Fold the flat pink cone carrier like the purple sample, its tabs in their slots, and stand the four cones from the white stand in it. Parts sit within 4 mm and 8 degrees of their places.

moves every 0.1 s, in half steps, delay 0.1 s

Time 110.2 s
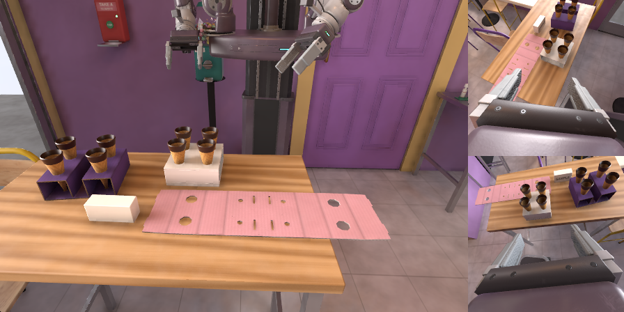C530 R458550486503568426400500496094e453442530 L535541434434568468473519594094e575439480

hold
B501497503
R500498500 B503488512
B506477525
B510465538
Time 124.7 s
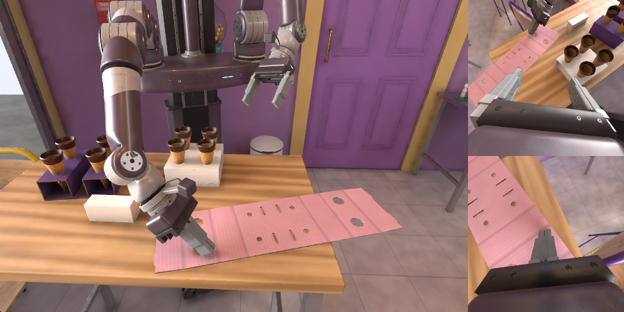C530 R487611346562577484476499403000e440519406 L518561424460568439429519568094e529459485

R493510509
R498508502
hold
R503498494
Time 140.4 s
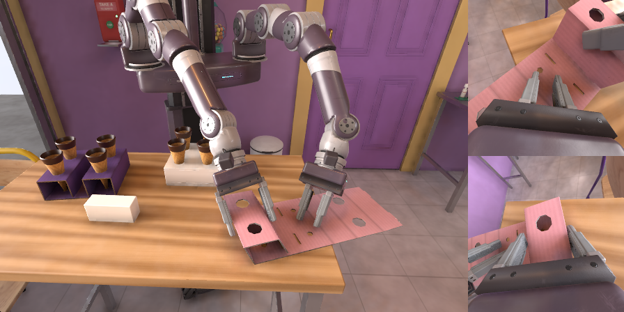C530 R511604355528576441405514473080e460524436 L542611363464576446417501556030e544518441

R527504507491502527500
R519520504492500519500
R506532499495500511500e521522491
R498528498
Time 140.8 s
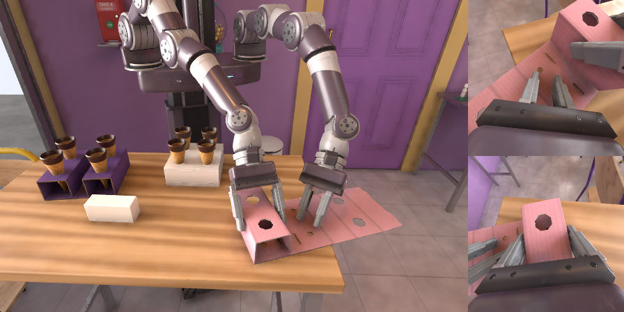C530 R515607356517576437404499473081e465529437 L542611364464576446417501556030e544519441

R496516500
hold
R498506500
hold
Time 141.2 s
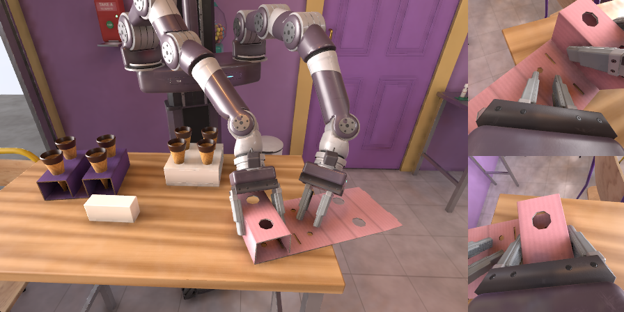C530 R515609356516576437404499473080e466529436 L542611364464576446417501556030e544518441

hold
R500502500499498504492
R500500500499496504500
R500500500499496504500e505494495
Re505494495
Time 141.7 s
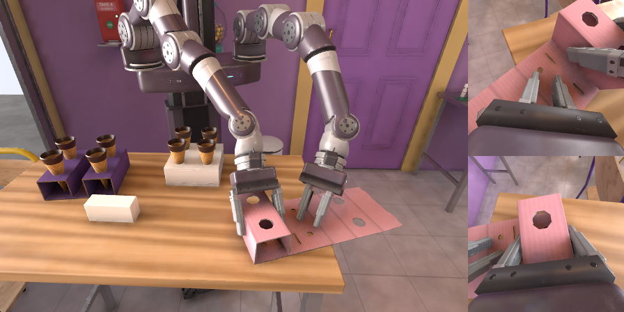C530 R515609356516577438404497472080e467528436 L542611364464576446417501556030e544518441

R500500500498498502500
R498500500496498502500
R496502499
R494502499496498502492
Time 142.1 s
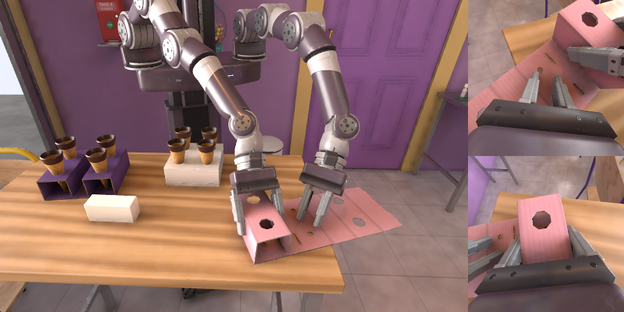C530 R515609356516577438404497472078e467527436 L542611364464576446417501556030e544518441

R492504497
R492504497
R496506499498498502500
R496508499
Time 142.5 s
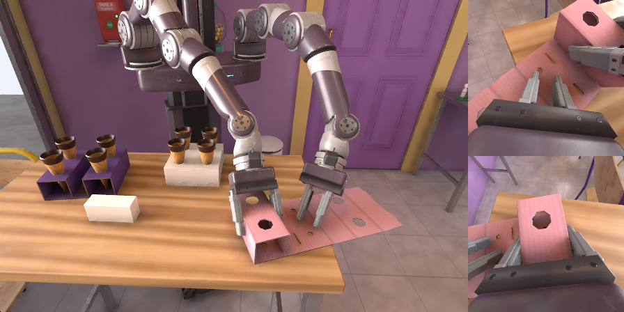C530 R514609356515576437404496471077e466528436 L542611364464576446417501556030e544519441

R498510498
R498512500500498498513
hold
Re512484484
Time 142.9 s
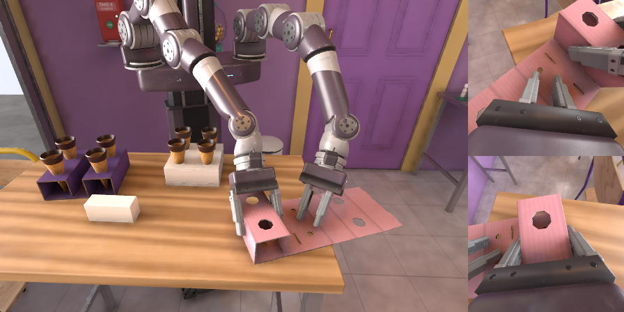C530 R514609356515577438404496471090e467528435 L542611364464576446417501556030e544519441

R498508498
R498508498
R500510498
R502512500
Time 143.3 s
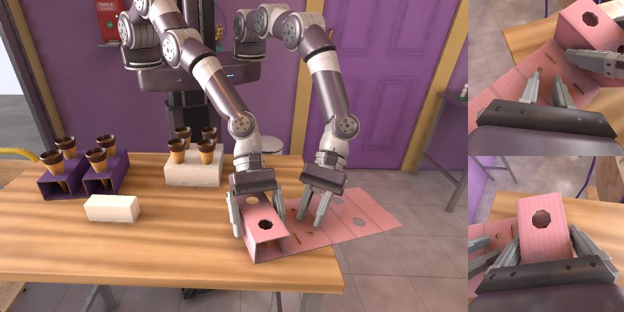C530 R514610356515577439404496471090e467527435 L542611364464576446417501556030e544519441

R502514500496500497500
R502516498
hold
R500512498496500499500
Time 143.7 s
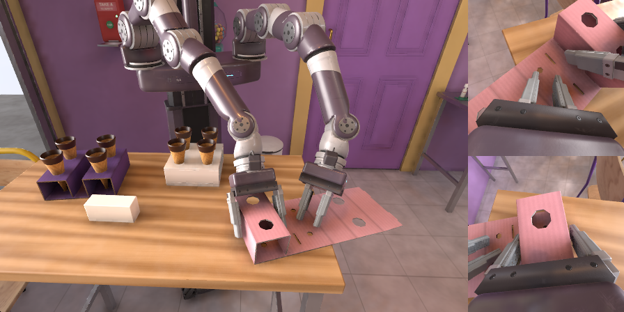C530 R515610356516578439404497471090e467528435 L542611364464576446417501556030e544519441

R500498498
R500480498494500497500
R500470498493500495500
R501470496495500495500
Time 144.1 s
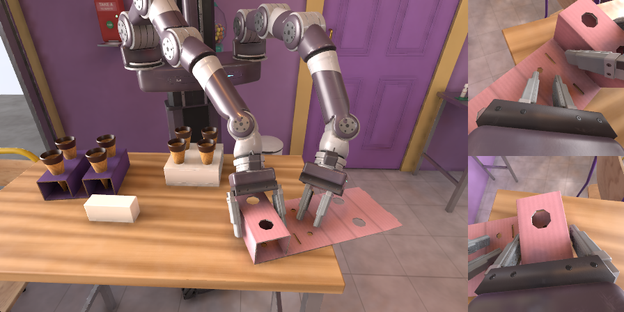C530 R515608356517577439404498471090e466525436 L542611364464576446417501556030e544518441

R500484498
hold
hold
hold
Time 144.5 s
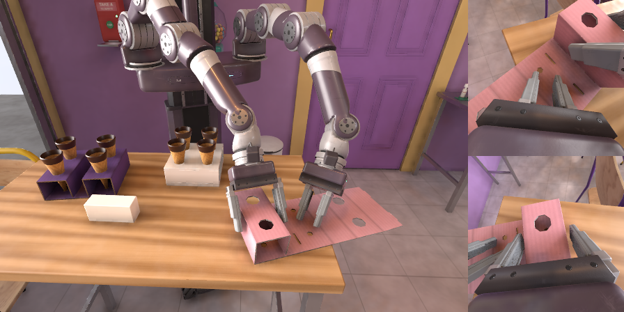C530 R515605356518576438404499471090e466524436 L542611364464576446417501556030e544518441

hold
hold
R498500500
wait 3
L495484505
R494500501 L497460504502498500500
R477498497 L510442503500490500500
